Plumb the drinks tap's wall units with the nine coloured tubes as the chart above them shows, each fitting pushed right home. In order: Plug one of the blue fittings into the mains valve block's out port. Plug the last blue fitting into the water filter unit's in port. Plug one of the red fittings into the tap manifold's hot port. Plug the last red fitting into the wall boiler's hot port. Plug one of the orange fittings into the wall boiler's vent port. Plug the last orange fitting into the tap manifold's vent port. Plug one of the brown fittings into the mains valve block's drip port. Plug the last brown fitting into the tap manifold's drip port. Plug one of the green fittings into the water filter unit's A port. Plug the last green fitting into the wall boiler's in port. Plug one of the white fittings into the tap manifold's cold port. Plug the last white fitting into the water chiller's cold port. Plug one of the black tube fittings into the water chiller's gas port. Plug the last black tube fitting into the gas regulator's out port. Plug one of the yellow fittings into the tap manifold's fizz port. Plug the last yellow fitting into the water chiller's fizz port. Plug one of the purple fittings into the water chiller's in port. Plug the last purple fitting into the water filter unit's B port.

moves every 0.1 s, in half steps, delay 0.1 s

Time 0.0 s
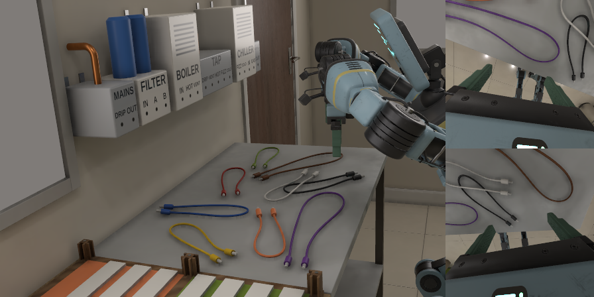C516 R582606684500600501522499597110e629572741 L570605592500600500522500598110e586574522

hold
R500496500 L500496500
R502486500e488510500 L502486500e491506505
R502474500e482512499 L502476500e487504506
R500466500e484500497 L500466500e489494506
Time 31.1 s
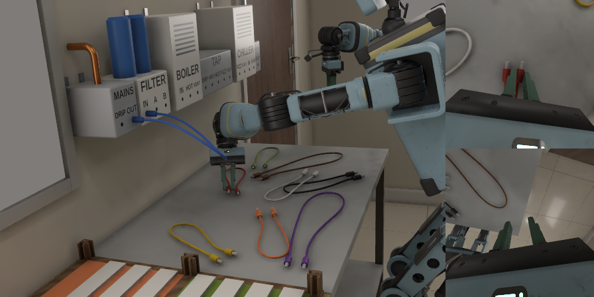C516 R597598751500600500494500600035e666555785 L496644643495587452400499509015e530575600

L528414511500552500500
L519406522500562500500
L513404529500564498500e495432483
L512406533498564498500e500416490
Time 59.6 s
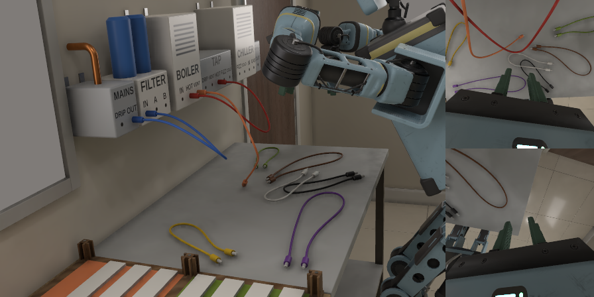C516 R597599751500600500494500600035e666555784 L544576638474596511563508577035e534540561

L537622507479528490500
L523624508481528493500
L506624513481528495500
L489620518480528497500
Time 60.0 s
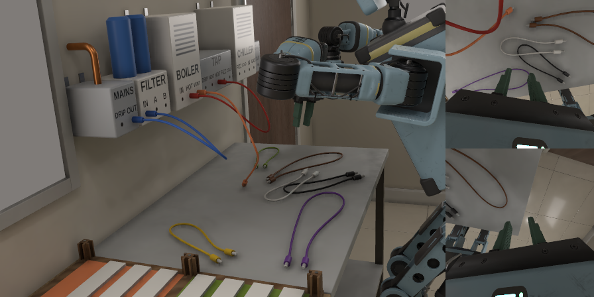C516 R597599751500600500494500600035e666555784 L553602640482598501579514560035e530551570

L465612528480528497500
L443598537480528498500e495544550
L417572544482528501500e497524550
L400548549482530501500e500510559
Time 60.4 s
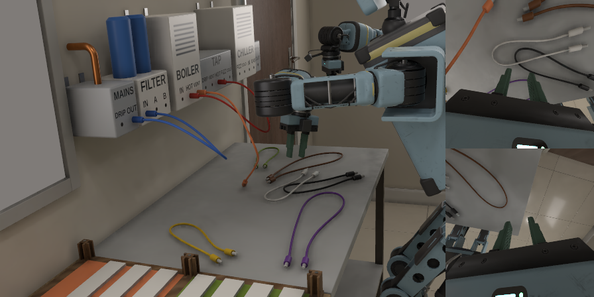C516 R597598751500600500494500600035e666555784 L544629647484598487591520536035e528565584

L390532550479530502500e501502563
L385520551481528503500e505500566
L395516544485524503500e506502558
L411518535489520504500e507506552
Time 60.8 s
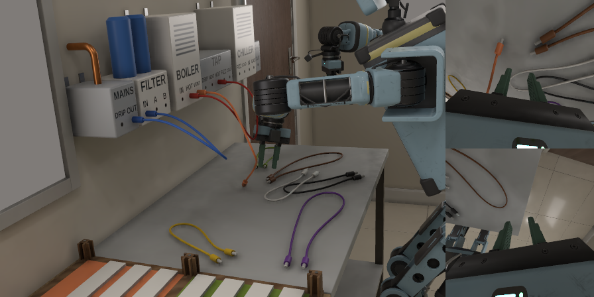C516 R597598751500600500494500600035e666555784 L523636656480595478596524515035e528565594

L437518521493512503500
L462514509497506504500
L484508501
hold
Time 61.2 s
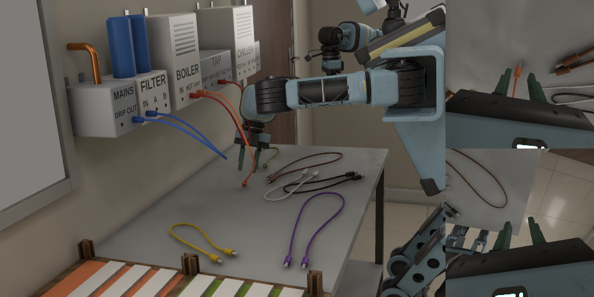C516 R597599751500600500494500600035e666555784 L508640661476594474597526503035e530568603

L498498500
hold
hold
hold
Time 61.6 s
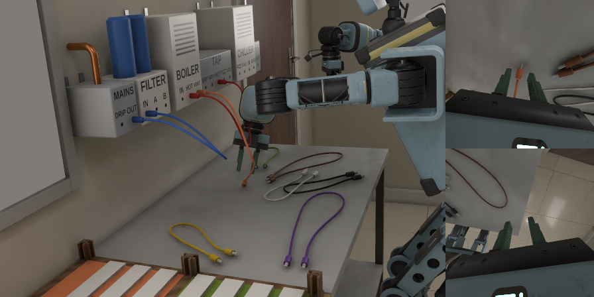C516 R597599751500600500494500600035e666555784 L508640661475594475596526503035e530568602

L497506491500502498500
L497516481503506496500
L496526477503506496500
L496530479503504496500
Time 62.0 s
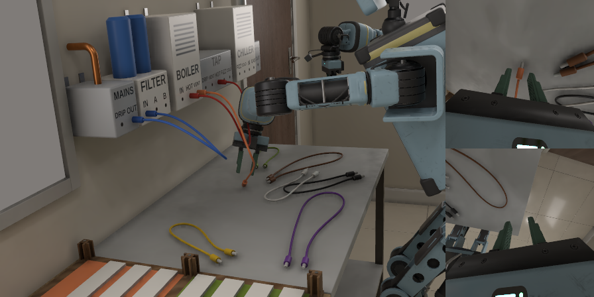C516 R597599751500600500494500600035e666555784 L508642659476594476597525502035e529568600

L497526483
L498520489
L497514493
L499508496
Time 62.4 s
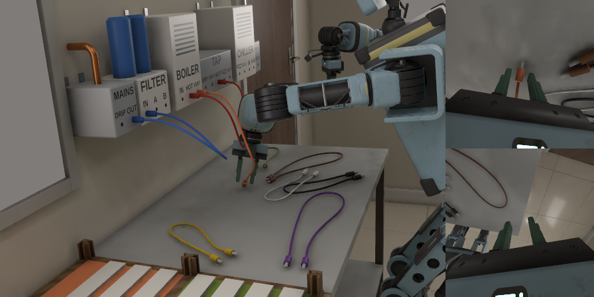C516 R597599751500600500494500600035e666555784 L507648656477595477597523500035e529572596

L500504498
hold
L500500500500500500465
hold
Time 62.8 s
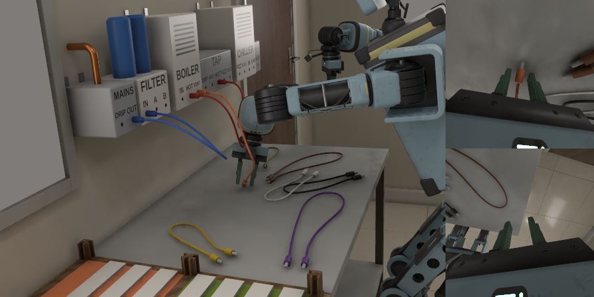C516 R597599751500600500494500600035e666555784 L507649655477595477597523500034e529572596

hold
hold
hold
hold
L504484499
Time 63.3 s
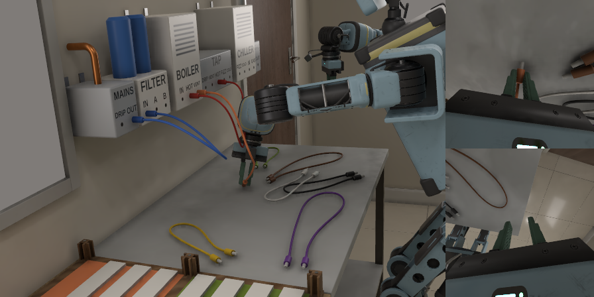C516 R597599751500600500494500600035e666555784 L507649655477595477597523500014e529572596

L517464497
L546448490e496464479
L579442479e495462471
L601450471e497472471
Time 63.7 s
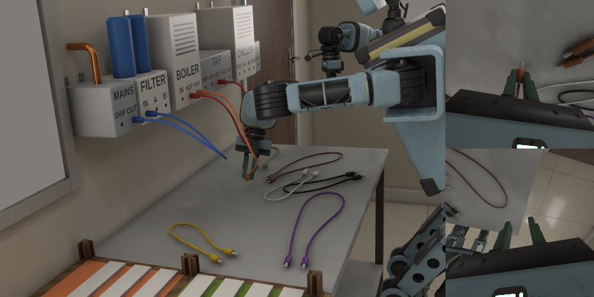C516 R597598751500600500494500600035e666555784 L514640653477595478597524500014e528565591

L614464465e498482475
L618470464e499488484
L617466468e499486496
L610446477500500498500e500476510
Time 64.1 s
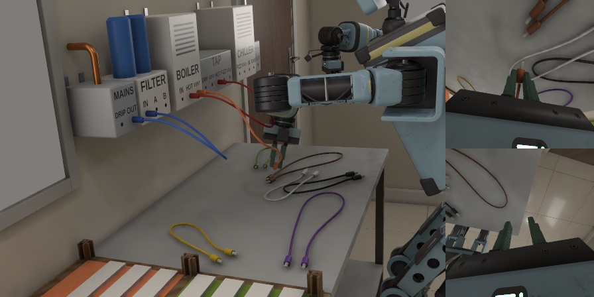C516 R597599751500600500494500600035e666555784 L536632647477595478597524500014e528563588

L598426485e502456521
L576406497500496498500e507422528
L551390511505488497500e513410521
L526386523513476494500e513426498
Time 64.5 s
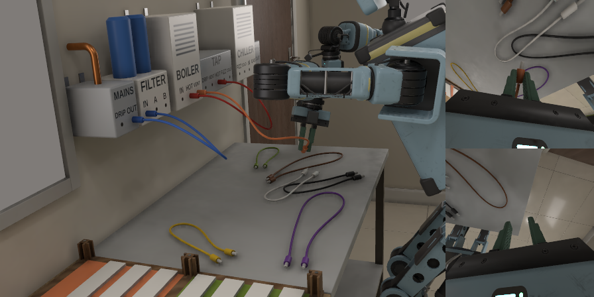C516 R597599751500600500494500600035e666555784 L557614644477595479597524502014e529547592

L507386530523464494500
L492392531529456497500
L478396535531452499500
L459402537530452501500
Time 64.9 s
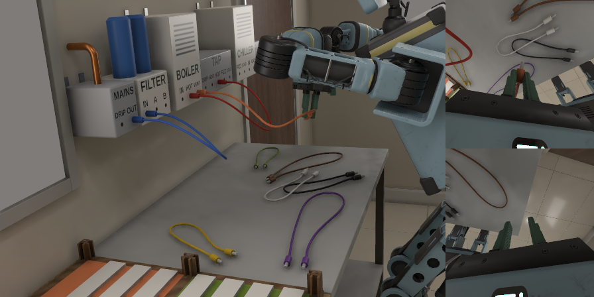C516 R597599751500600500494500600035e666555784 L559592649483598489594519528014e531538588

L440414538530454505500
L419434534531454510500e510478469
L401454531530454511500e507488473
L389472529530454515500e502500480
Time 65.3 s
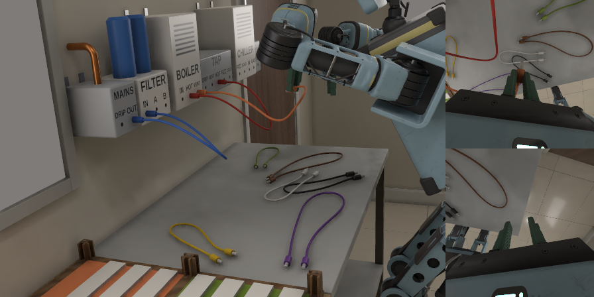C516 R597599751500600500494500600035e666555784 L546573657481598506577511563014e533531582

L383484528527456517500e498506487
L380492525523458518500e496510497
L380496525521462520500e492520511
L391502530514474515500
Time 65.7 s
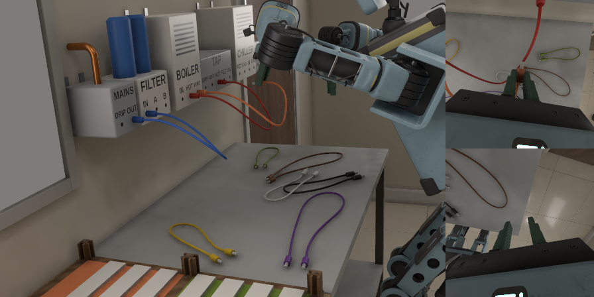C516 R597599751500600500494500600035e666555784 L518569664464592517547502588015e533534580

L407508530506488509500
L435512525
L463508516
L484504507
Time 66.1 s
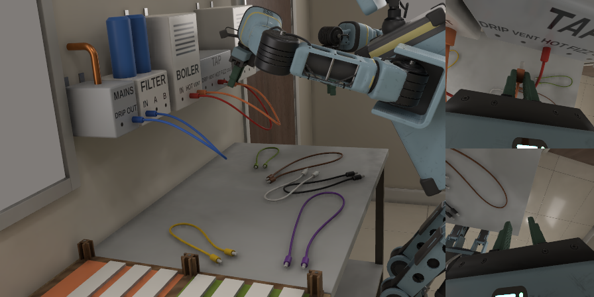C516 R597599751500600500494500600035e666555784 L500570670458589518539500592015e531537586

hold
hold
L500502500
hold
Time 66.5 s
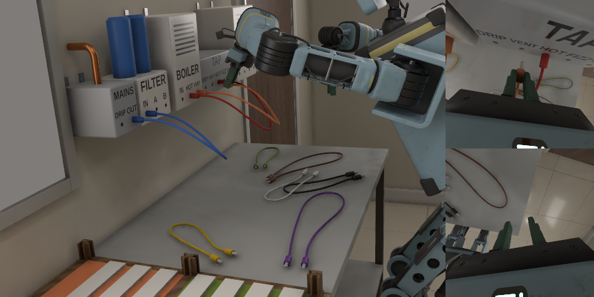C516 R597599751500600500494500600035e666555784 L499570670457589518539500592015e531537586

hold
L500502500
hold
hold
hold
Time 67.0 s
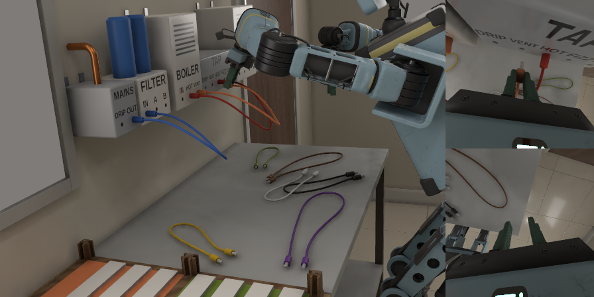C516 R597599751500600500494500600035e666555784 L499570670458589518539500592015e531537586

L486496498500498500500
L472494497
L471496501
L479498506
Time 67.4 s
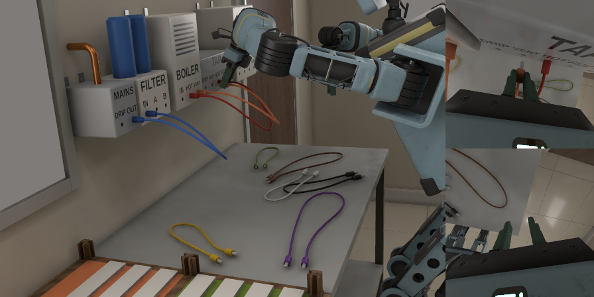C516 R597599751500600500494500600035e666555784 L495570670458589518538500592015e531537587

L484500507
L487500506
L491500503
hold
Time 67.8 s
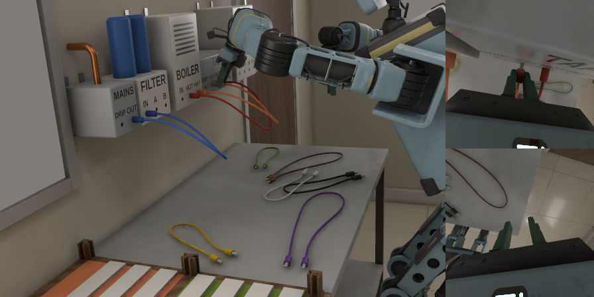C516 R597598751500600500494500600035e666555784 L492569671458589518539500592015e531538589

hold
L489502504
L483502507
L478502508
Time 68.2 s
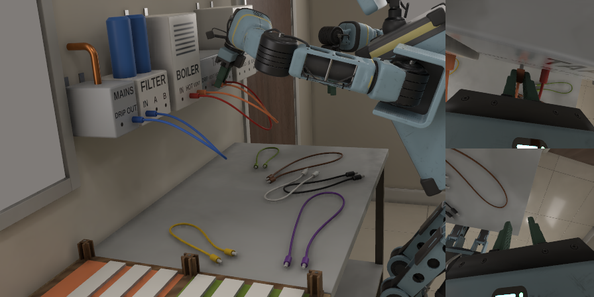C516 R597598751500600500494500600035e666555784 L491569672458589518538500592015e531538589

L481502507
L476502508
L474502510
hold
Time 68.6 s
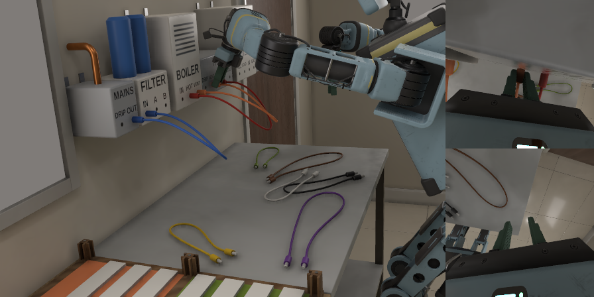C516 R597598751500600500494500600035e666555784 L489569673459589517539500592015e531538592

L481502507
hold
hold
L491502503e501494492
L502502498
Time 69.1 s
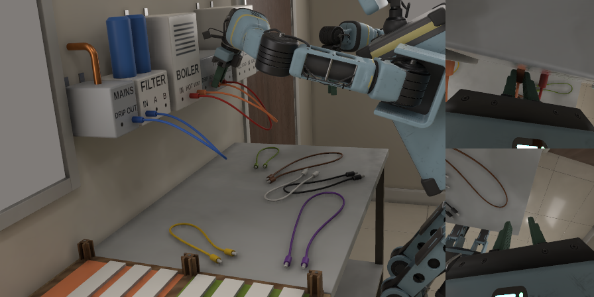C516 R597598751500600500494500600035e666555784 L489569673459589517539500592015e531538592

L504500499
hold
hold
hold
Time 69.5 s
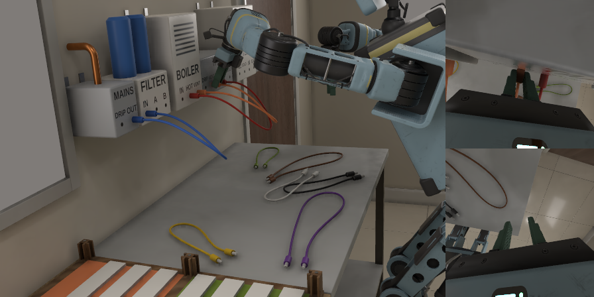C516 R597599751500600500494500600035e666555785 L489569673457589518538500592015e531537590

L500500500500500500520
hold
L500500500
hold
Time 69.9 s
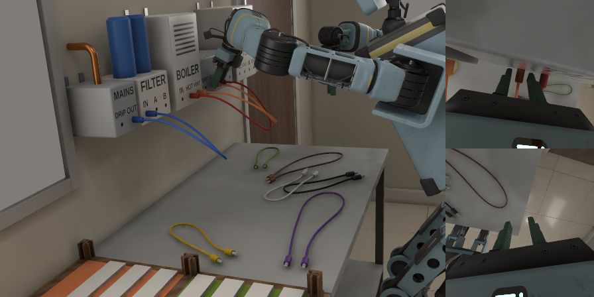C516 R597598751500600500494500600035e666555784 L489569672457589518538500592035e531537590

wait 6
L500498500
hold
hold
hold
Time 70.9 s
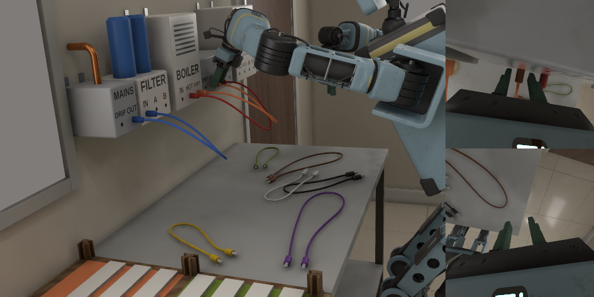C516 R597599751500600500494500600035e666555784 L489569673457589518538500592035e531537590

L511490494
L528478491
L552464491500490500500
L571464498500478500500
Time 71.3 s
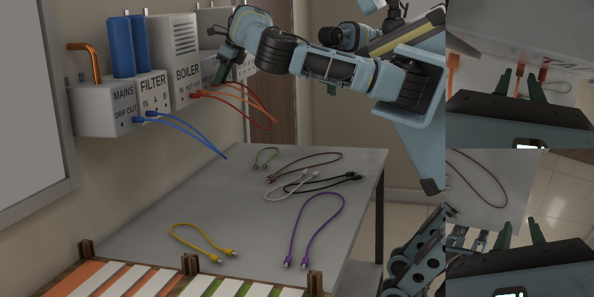C516 R597599751500600500494500600035e666555784 L493566671457589518537500593035e532536589

L572494527500466500500e512474545
L565530560498456498500e516486584
L558552575498450498500e520498605
L556558573500448500500
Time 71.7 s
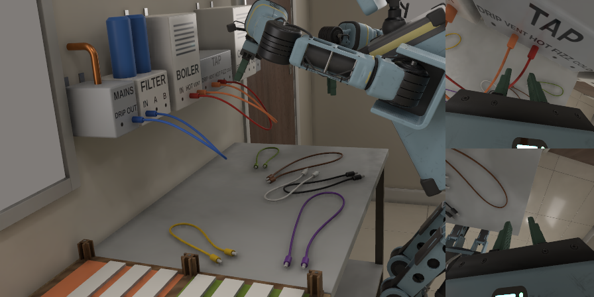C516 R597599751500600500494500600035e666555784 L510569681454589502505500600035e536531604

L557566559500448500500
L557578547500450500500
L550590525500450500500e519536566
L542598503500450500500e515526543
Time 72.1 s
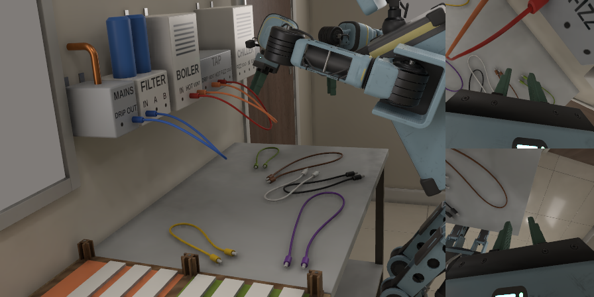C516 R597599751500600500494500600035e666555784 L522585691457589484466501594035e541538624

L533602486502450500500e505534529
L525606474502450500500e495550515
L518606467500448500500e491560506
L511604461500450500500e490556500
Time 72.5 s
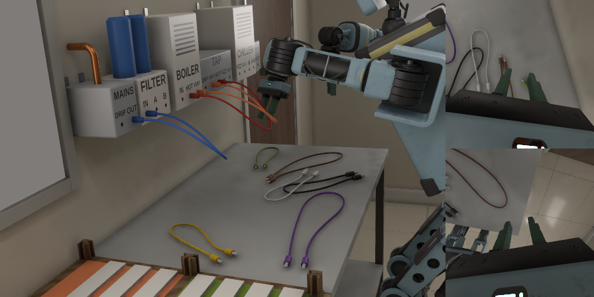C516 R597598751500600500494500600035e666555784 L528608686465589469433500574035e541548628

L507608459500456500500
L505604460500462500500
L504598464500476500500
L501586470
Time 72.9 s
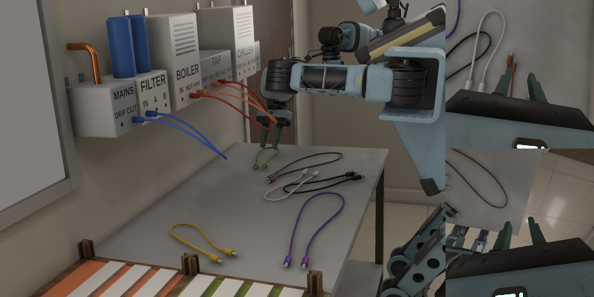C516 R597599751500600500494500600035e666555784 L529629679475588460416500554035e539558627

L499562482e495528491
L499538492
L500516498
hold
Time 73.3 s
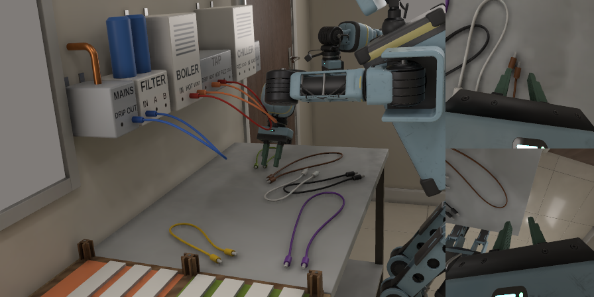C516 R597599751500600500494500600035e666555784 L529641675475588460415500552035e538566625

hold
L504506511502500498486
L511512520
L514518525
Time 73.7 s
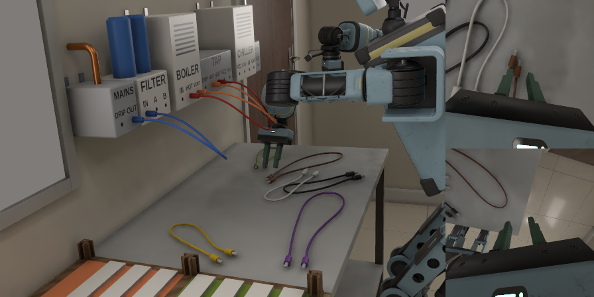C516 R597599751500600500494500600035e666555784 L530643677476589461415500553021e539568627

L512522524
L507528517
L503532507
L502526502
